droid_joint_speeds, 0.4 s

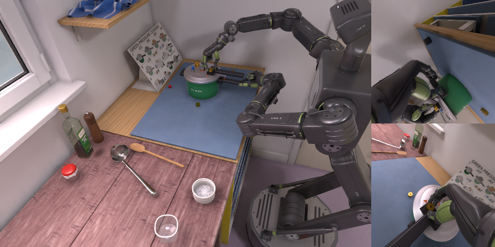R joints 110 52 -112 82 112 -47 1, 591 -250 186, -5 17 -98, 90 43 4, 16, tips 14 30 124, 24 62 126, 7 61 125, -10 43 56, -22 41 51. L joints 62 -13 -90 95 0 -74 -19, 419 -254 115, 95 2 -30, 7 96 27, 24, tips 15 -27 124, 24 -64 125, 6 -67 125, -10 -43 56, -22 -42 51. Torso joints 446. Base. Camera 230 899 877, 32 -67 -67, -93 -37 -7

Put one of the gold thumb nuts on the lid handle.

[0.34, -0.06, -0.40, 0.48, -1.16, 0.02, 2.12, 0.98, 0.000, 0.000, 0.000, 0.001, 0.003, 0.000, 0.000, 0.000, 0.000, 0.001, -0.001, 0.004, 0.000, 0.000, 0.000, 0.00, 0.00, 0.00, 0.00, 0.00, 0.00, 0.00, 0.91, 0.003, 0.000, 0.000, 0.000, 0.000, 0.000, 0.000, 0.000, 0.000, 0.000, 0.000, 0.000, 0.000, 0.000, 0.000, -0.001, 0.000, 0.000, 0.000]
